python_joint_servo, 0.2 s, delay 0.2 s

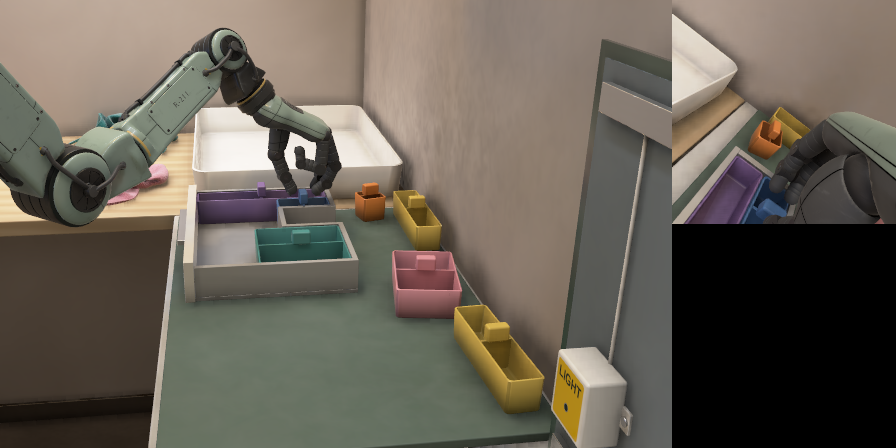R joints -50 31 86 -29 -88 42, 578 453 95, 5 1 -100, 100 2 5, 22, tips 19 35 148, 30 77 150, 8 76 150, -13 49 73. Torso joints 634. Base. Camera 437 -825 528, 14 92 -37, 99 -15 1
arm.servo_j([-0.868, 0.535, 1.502, -0.498, -1.530, 0.740])
arm.gripper.move(0.022)
arm.move_thumb(0.019, 0.035, 0.148)
arm.move_index(0.030, 0.077, 0.150)
arm.move_middle(0.008, 0.076, 0.150)
arm.move_ring(-0.013, 0.049, 0.073)
torso.move(0.634)
base.move(0.000, 0.000, 0.000)

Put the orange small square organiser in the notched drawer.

arm.servo_j([-0.832, 0.572, 1.517, -0.409, -1.515, 0.510])
arm.gripper.move(0.024)
arm.move_thumb(0.019, 0.035, 0.149)
arm.move_index(0.030, 0.078, 0.150)
arm.move_middle(0.008, 0.077, 0.150)
arm.move_ring(-0.013, 0.048, 0.079)
